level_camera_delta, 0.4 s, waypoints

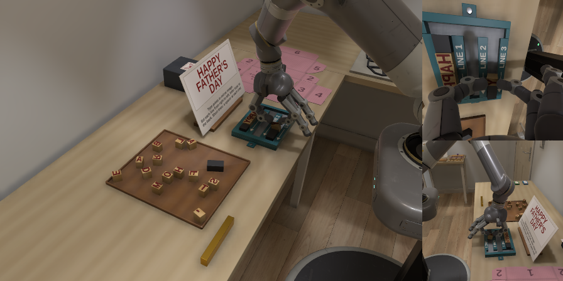R 202 652 900, 18 98 -10, 85 -21 -48, 16, tips 0 -22 158, 30 105 171, 0 18 160, -30 105 171. Camera 697, 0 63 78, 100 0 0

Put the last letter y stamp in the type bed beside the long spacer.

R502506496506500512485t500502499i500500500m500496498r500501500
